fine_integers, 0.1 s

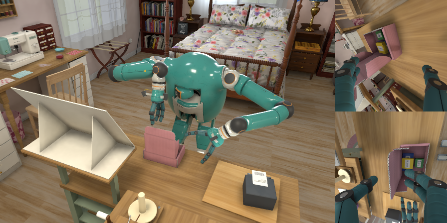R 528 -27 248, 32 4 -95, -95 -3 -33, 56, tips 0 -37 145, 12 36 146, -12 36 146. L 498 168 124, 18 -74 -65, 33 67 -67, 126, tips 0 75 146, 12 -74 147, -12 -74 146. Base. Camera 1393 394 884, -79 -33 -52, -39 92 1
52830,-2694,24811,-20649,19884,-3010,5572,0,-3690,14515,1152,3577,14649,-1151,3607,14646,49845,16837,12437,3372,25884,-11261,12610,0,7545,14580,1152,-7400,14710,-1152,-7405,14617,0,0,0

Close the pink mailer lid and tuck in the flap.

52797,-2283,24715,-20639,19832,-3258,5583,0,-3760,14558,1151,3634,14660,-1151,3554,14664,49699,16898,11725,1120,27265,-12103,12610,0,7567,14541,1151,-7391,14716,-1152,-7397,14625,3,0,3
